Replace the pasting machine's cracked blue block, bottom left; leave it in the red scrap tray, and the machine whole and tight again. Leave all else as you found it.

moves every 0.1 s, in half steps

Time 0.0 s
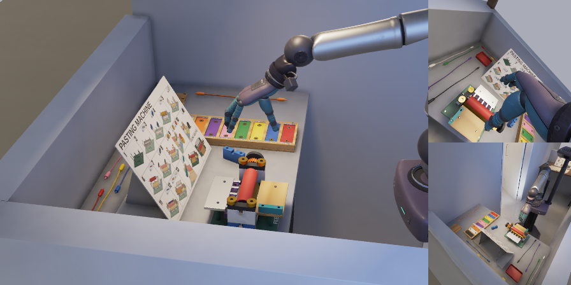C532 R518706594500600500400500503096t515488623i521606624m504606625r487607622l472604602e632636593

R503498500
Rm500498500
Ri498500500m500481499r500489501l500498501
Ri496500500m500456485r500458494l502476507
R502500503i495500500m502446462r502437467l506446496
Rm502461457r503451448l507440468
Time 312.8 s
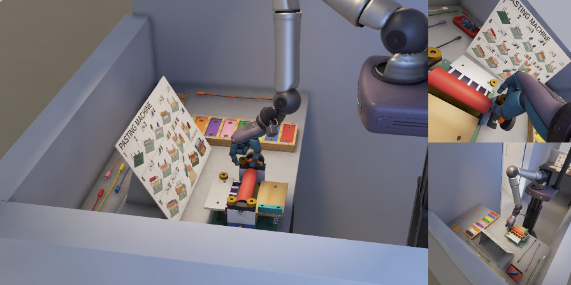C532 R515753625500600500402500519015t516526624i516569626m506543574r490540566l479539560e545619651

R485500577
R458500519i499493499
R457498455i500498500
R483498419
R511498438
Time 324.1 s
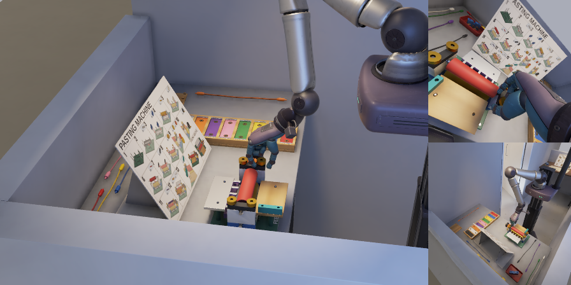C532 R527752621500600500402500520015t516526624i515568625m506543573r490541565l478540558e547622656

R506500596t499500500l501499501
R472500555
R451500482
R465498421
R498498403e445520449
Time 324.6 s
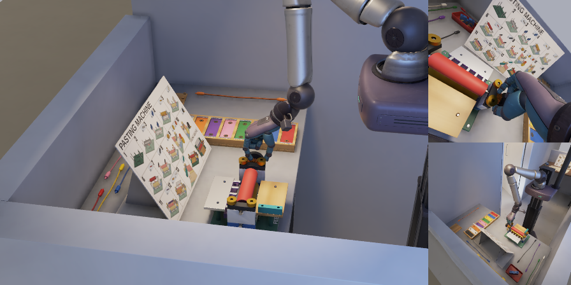C532 R523753627500600500402500520019t507521624i515567625m506543574r490541566l479539559e548619656

R535498444t509505500e485522492
R554500513t508508500e525510532
R540500579t502502500
R507498597t499500500
R472500555
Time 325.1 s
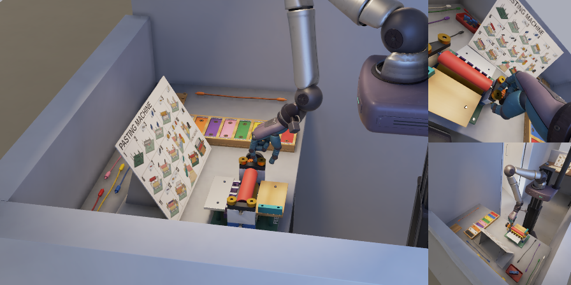C532 R529752628500600500402500520016t516526624i515571626m506543574r490541566l479539559e551620659

R451500482
R464500420
R498500403
R535498444t508504500
R553498516t507507500
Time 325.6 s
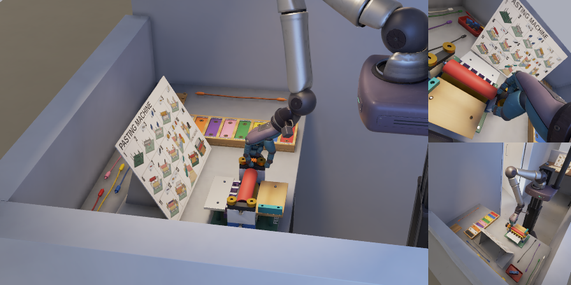C532 R525753619500600500402500520016t514524624i515568625m506543574r490541566l479539559e544621652

R539498577t502502500
R509498597t500501500e557478552
R473502552t499500500
R451500482
R464500420
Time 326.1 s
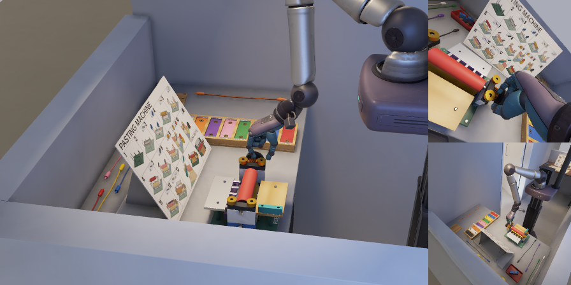C532 R525753630500600500402500520015t515526624i515568626m506543574r490541566l479539559e550619658

R498498403
R535498444t508504500
R553500516500500500500t507507499
R538500579t502502500
R507498597t499500500
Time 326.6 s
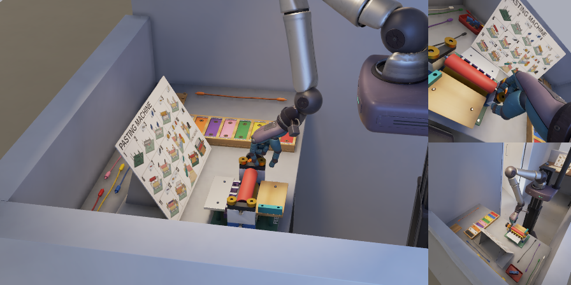C532 R528753623500600500402500519016t516526624i516572626m506543574r490541566l479539559e547621655

R472500555
R451498482e477492471
R464498420e448508446
R498500403e449524447
R535500444t509505500
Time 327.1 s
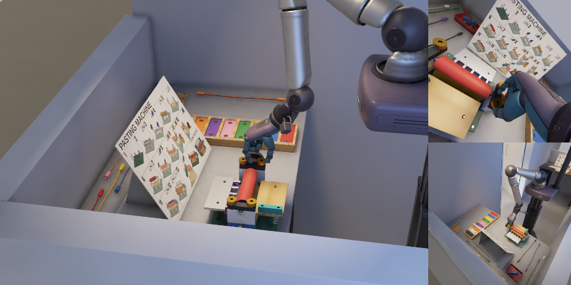C532 R523753623500600500402500520020t509520625i515567625m506543574r490541566l479539559e545620652

R552500514t508508500
R540498579t502502500
R508498595t499500500
R473500554
R452500484
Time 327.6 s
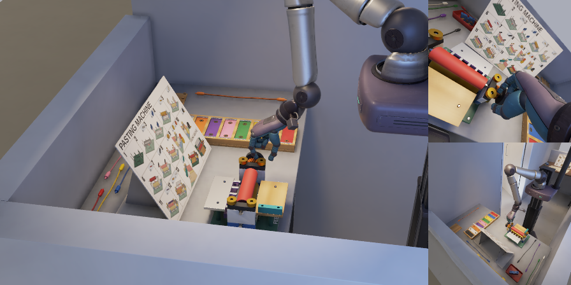C532 R527753631500600500402500520015t515526624i515569626m506543574r490541566l479539559e550618657

R467500431
R498500416
R513498433t508504500
R511498463t508507500
Rt502502500
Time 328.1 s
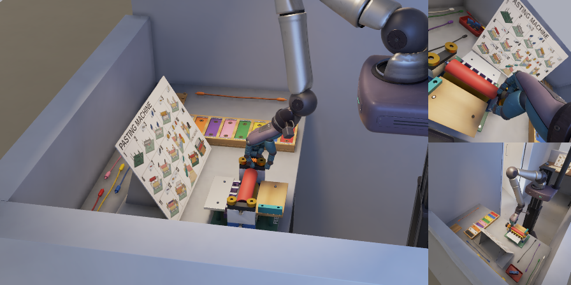C532 R524753619500600500402500520015t516525625i515568625m506543574r490541566l479539559e542620649

hold
Rt499500500
hold
R514500511
R538500530e527504536
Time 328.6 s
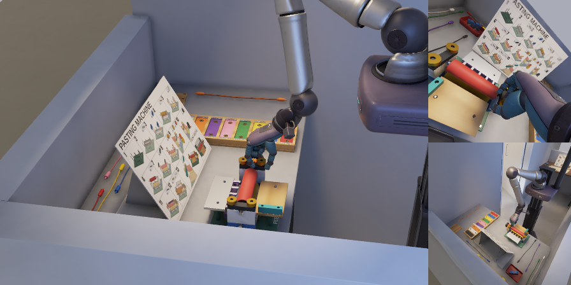C532 R525753619500600500402500520014t515526625i515568625m506543574r490541566l479539559e542620649

R541500560e544498552
R519500587e556486557
R486500574e531478527
R456500515i500493499e494488488
R453498447i500498500e457500450
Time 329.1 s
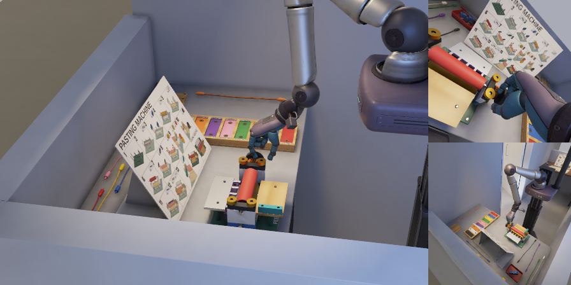C532 R526753631500600500402500520014t515526625i515568626m506543574r490541566l479539559e549618657

R477498402
R517498419
R547498478t509507500
R550500551
R525500597t500501500
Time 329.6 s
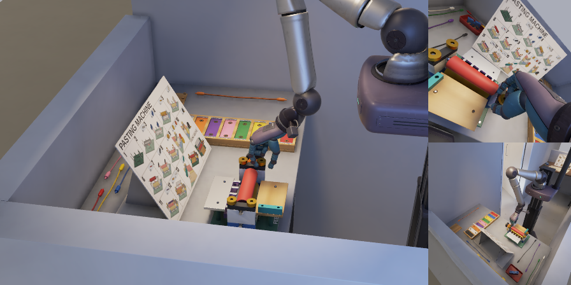C532 R528753622500600500402500520015t516526625i516569626m506543574r490541566l479539559e544620652

R486500579t499500500
R458500519
R454498449
R479498401
R518500421
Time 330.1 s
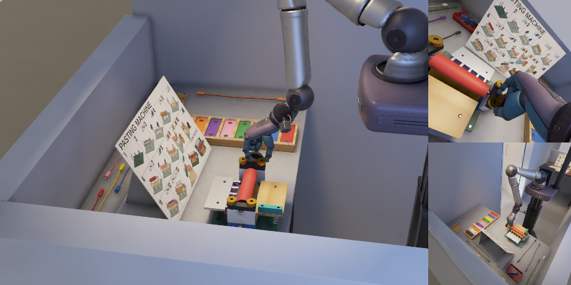C532 R523753625500600500402500520020t507519625i515566626m506543574r490541566l479539559e544618650

R547500478t510507500i500502500e501520511
R550500551
R524498596t501501500
R488500578
R457500517t499500500i499494499
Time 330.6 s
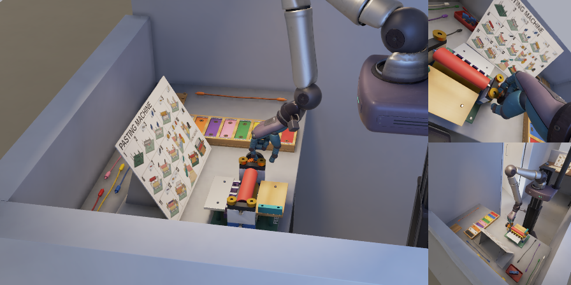C532 R529753629500600500402500520016t516526625i516571626m506543574r490541566l479539559e548619655

R454498449
R479498401
R517498419
R546500476t509507499i500502500
R550500551
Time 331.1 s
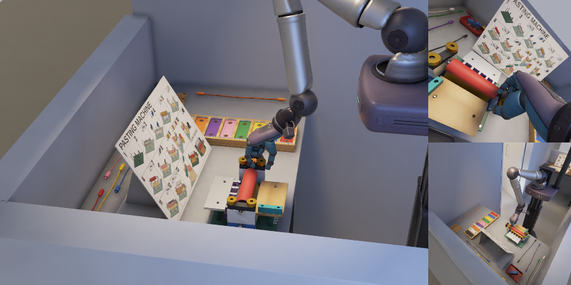C532 R526753619500600500402500520015t515525625i515568625m506543574r490541566l479539559e541620647

R526500596t501501500
R488500578
R457500517i500494499e498486492
R453498447i500498500e464500455
R479498401e449516439
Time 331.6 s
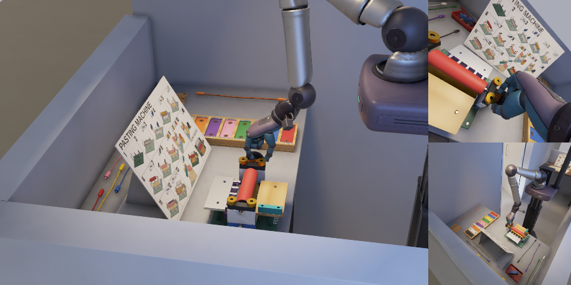C532 R524753629500600500402500520017t512524625i515568625m506543574r490541566l479539559e545618651

R518498421
R547500478t509507499
R550500551
R526500595t500501500
R488500578t499499500
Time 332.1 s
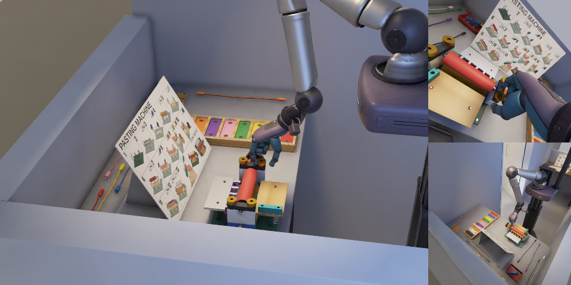C532 R529753626500600500402500520017t516526624i515573626m506543574r490541566l479539559e545620652

R458500519i500494499
R454498449i500498500
R479498401
R517498419
R547500478t508508500i500502500
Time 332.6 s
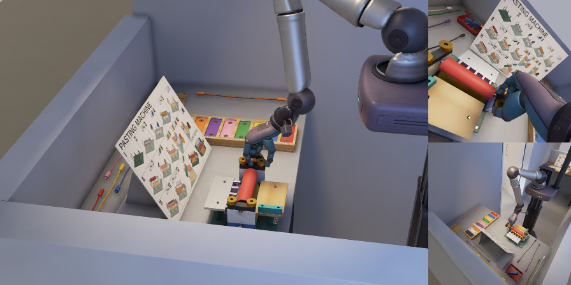C532 R524753620500600500402500520017t513523624i515567625m506543574r490541566l479539559e540619646

R550500551t503504500
R525498597t500501500
R486498579
R458500519i499493499
R454500449i500498500e464498455
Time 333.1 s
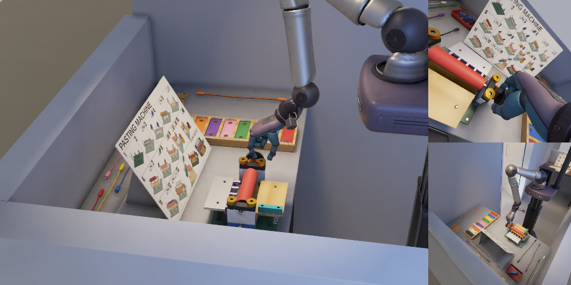C532 R526753631500600500402500520015t515526624i515569625m506543574r490541566l479539559e545618652

R479500401i500499500e449514439
R517498419
R546500476t510507500
R550498551t503503500
R525498597
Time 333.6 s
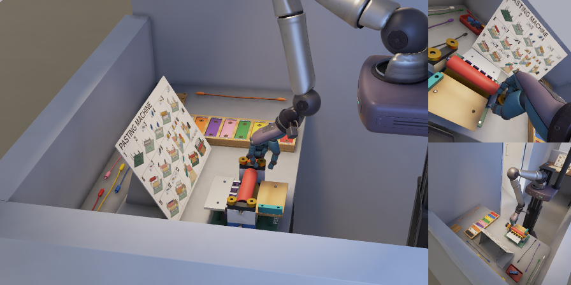C532 R527753620500600500402500520015t516525624i515567625m506543574r490541566l479539559e541620648

R488498578t499500500
R460500518i499494499
R457498455
R483500417
R509498437
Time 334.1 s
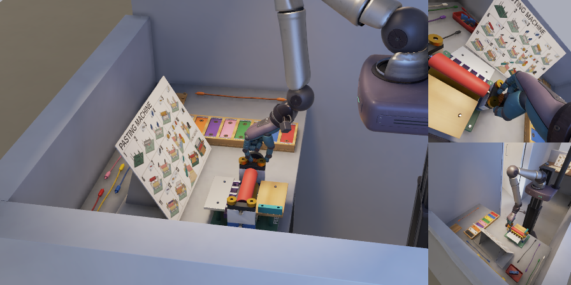C532 R524753626500600500402500520018t506521624i515566625m506543574r490541566l479539559e541618647

R519500479t510505500i500502500
R518500522t506504500i500501500
R514500531t501501500
hold
hold
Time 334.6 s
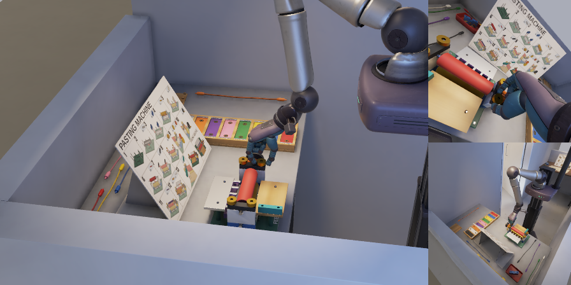C532 R526753625500600500402500520014t516526624i515568625m506543574r490541566l479539559e541619647

hold
R502498499
Rt500505500i500496500
hold
Rt500502500i500496500
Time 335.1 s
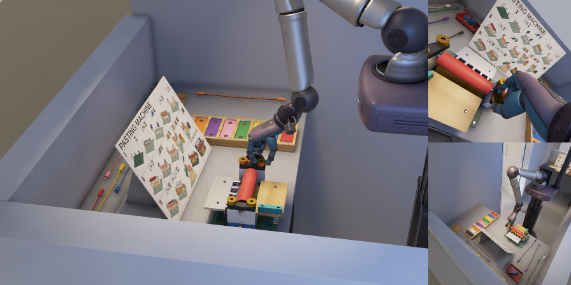C532 R526753625500600500402500520011t515528625i515566625m506543574r490541566l479539559e541618647

Rt500505499i501496499
Rt501517495i502485495m500500498r500500498l500500499
Rt502528490i504475490m500500497r500500497l500500497
R502498499500504500500t503531487i505472488m500500497r500500497
R500498500500524500500i505472488m500500497r500500497l501501497
R500498500500546500500m500500497r500500497
R500498500500562500500m500500497r500500497l501501498e482516478
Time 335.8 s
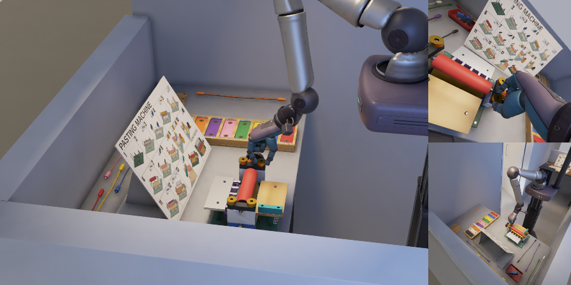C532 R526753625500600500404500527008t515530624i516564625m506543570r490541562l479540555e540619646

R500498500501570502500m500500497r500500497l500500498
R502498499500572500500
R503498501500572500500t509530488m500500497r500501497l500500498
R503498501500572500500
R504498503502570499500t514529489i502474489m500501498l500501498
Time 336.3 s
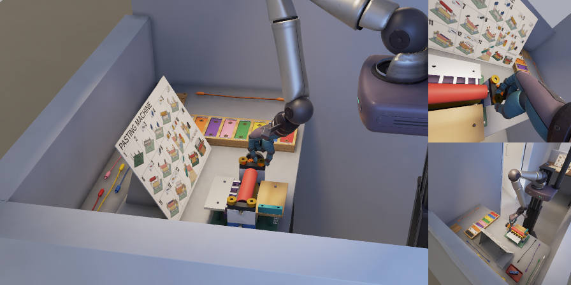C532 R526753625499600499432500573007t508531623i519562625m506543565r490541557l479540552e536622642

R504498500502558499500i501475489m500501498r499501499e491510491
R505498502502542499500t515529489i503476490l500501499
R503498501500498500500t515527490i502478491m500501499r499501499
Ri495476489r500501499
Rt513526490i495475489
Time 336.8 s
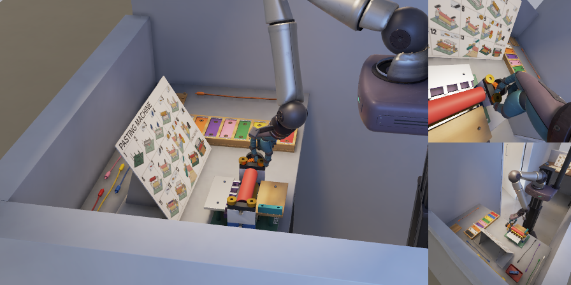C532 R527753626500600500448500586007t512531624i525562625m506545563r490542556l478542551e535623640

hold
Rt513527489i494475488
Rt514525490i500477490
Rt507512497i502490497
Rt500501500i503500500
